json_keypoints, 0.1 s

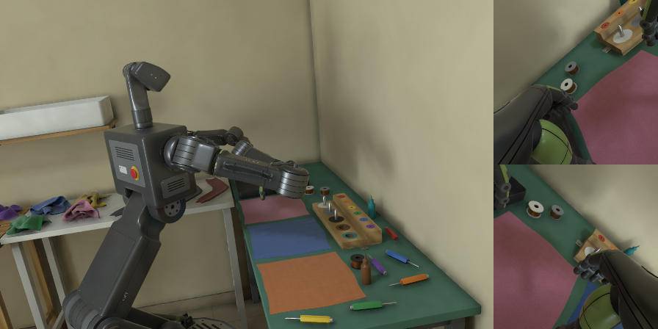R 387 -220 97, 4 3 -100, 88 -47 2, 80, tips 15 -1 125, 21 94 125, 4 94 125, -12 95 122, -28 96 107. L 499 -62 98, -2 -5 -100, -73 69 -2, 80, tips 15 1 125, 21 -94 125, 4 -94 125, -12 -95 122, -28 -96 107. Base. Camera -658 -1250 663, 64 71 -29, 71 -69 -12
{"right": {"points": [382.3, -223.6, 216.7, 342.8, -196.7, 95.9, 431.0, -243.5, 97.9], "thumb": [15.0, -0.8, 124.6], "index": [21.1, 93.8, 125.5], "middle": [4.1, 94.3, 125.4], "ring": [-12.4, 95.3, 121.7], "little": [-27.7, 95.5, 106.8]}, "left": {"points": [501.6, -55.9, 217.5, 463.3, -28.1, 96.5, 535.6, -96.7, 98.8], "thumb": [15.1, 0.7, 124.6], "index": [21.1, -93.8, 125.5], "middle": [4.1, -94.2, 125.4], "ring": [-12.4, -95.3, 121.6], "little": [-27.7, -95.6, 106.8]}, "base": [0.0, 0.0, 0.000]}

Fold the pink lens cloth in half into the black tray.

{"right": {"points": [382.7, -216.1, 180.3, 343.5, -188.2, 59.5, 431.0, -237.0, 61.4], "thumb": [15.1, -1.1, 124.6], "index": [21.0, 93.9, 125.5], "middle": [4.0, 94.5, 125.4], "ring": [-12.5, 95.8, 121.8], "little": [-27.3, 95.8, 106.3]}, "left": {"points": [497.8, -63.0, 183.0, 460.5, -34.6, 61.8, 531.6, -105.0, 64.7], "thumb": [15.2, 1.1, 124.6], "middle": [4.1, -94.4, 125.4], "ring": [-12.5, -95.9, 121.7], "little": [-27.2, -95.8, 106.3]}}
